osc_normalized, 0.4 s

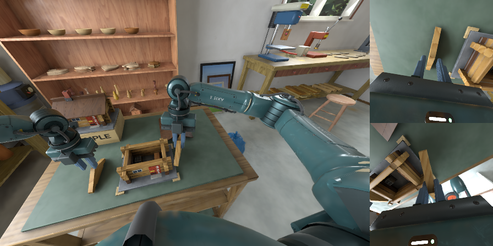R 408 -75 144, -16 6 -98, -36 -93 0, 14. L 439 261 85, 0 1 -100, -7 -100 -1, 27. Base. Camera 112 -21 500, 74 -19 -64, -25 -97 0

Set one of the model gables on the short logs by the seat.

[0.145, 0.287, -0.007, 0.000, -0.004, 0.426, 0.83, 0.000, 0.000, 0.000, 0.000, 0.000, 0.000, 0.51, 0.000, 0.000, 0.000]
